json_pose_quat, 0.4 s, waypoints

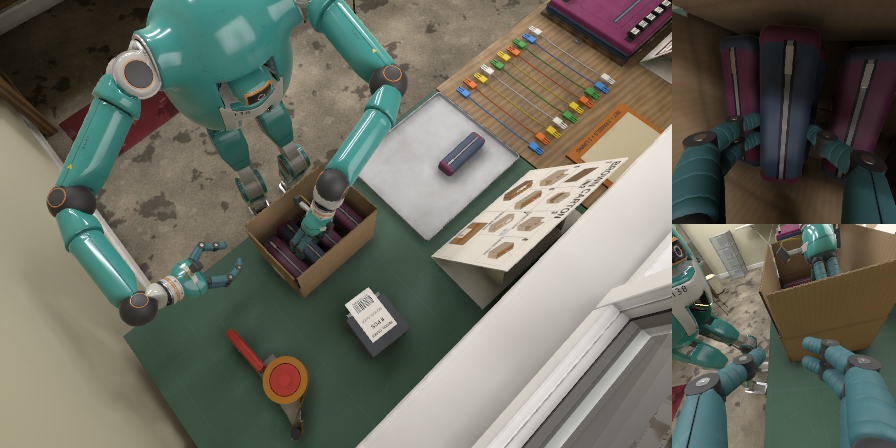R 500 -271 154, -21 84 -50, 97 14 -19, 40, tips 0 -29 145, 12 28 147, -12 28 146. L 559 -89 80, 8 -41 -91, -19 89 -42, 47, tips 0 32 145, 12 -32 146, -12 -32 146. Base. Camera 908 -199 1096, -33 19 -93, 54 84 -2
{"right": {"position": [0.500, -0.271, 0.154], "rotation": [0.427, -0.602, -0.622, -0.263], "gripper": 0.040, "thumb": [0.000, -0.029, 0.145], "index": [0.012, 0.028, 0.147], "middle": [-0.012, 0.028, 0.146]}, "left": {"position": [0.559, -0.089, 0.080], "rotation": [0.018, -0.102, 0.971, -0.214], "gripper": 0.047, "thumb": [0.000, 0.032, 0.145], "index": [0.012, -0.032, 0.146], "middle": [-0.012, -0.032, 0.146]}, "base": [0.000, 0.000, 0.000]}

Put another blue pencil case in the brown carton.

{"right": {"position": [0.500, -0.272, 0.155], "rotation": [0.428, -0.606, -0.616, -0.265], "gripper": 0.039, "index": [0.012, 0.028, 0.146]}, "left": {"position": [0.558, -0.088, 0.080], "rotation": [0.017, -0.103, 0.973, -0.207], "gripper": 0.054, "thumb": [0.000, 0.036, 0.145], "index": [0.012, -0.035, 0.146], "middle": [-0.012, -0.036, 0.146]}}
